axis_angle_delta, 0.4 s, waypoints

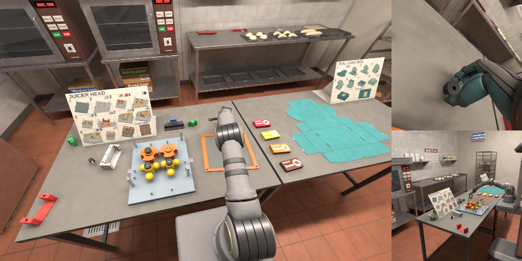R 679 -153 15, 0 0 -100, 94 -34 0, 27, tips 12 17 104, 18 57 105, 3 56 105. Base. Head -12 47. Camera 18 143 713, 67 -14 -73, -20 -98 0

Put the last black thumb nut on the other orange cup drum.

position: 0.0 -0.1 0.7; gripper: 1.0; thumb: 0.1 1.2 -0.2; index: -0.1 -0.6 -0.1; middle: 0.0 -0.2 -0.1
base: 0.0 0.0 0.0
